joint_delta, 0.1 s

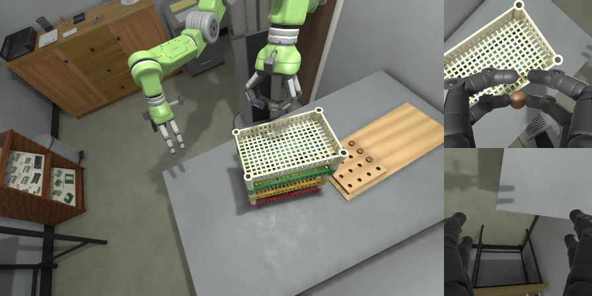R joints 34 -27 91 45 144 112 79, 469 -455 232, 25 -16 -96, 85 51 13, 126, tips 18 -74 147, 18 74 147, -18 74 147, -18 -74 147. L joints -32 8 89 25 39 -115 127, 574 -115 394, 39 -25 -89, -55 -84 0, 9, tips 18 17 127, 18 -8 126, -18 -16 129, -18 16 129. Torso joints 812. Base. Camera 903 -206 807, -51 -9 -86, 13 97 -18

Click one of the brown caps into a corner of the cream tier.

R500500500500500500500500i500500500m500500500 L455582421468474548486501t500500500i500500500m500509495r500490495 B500500500
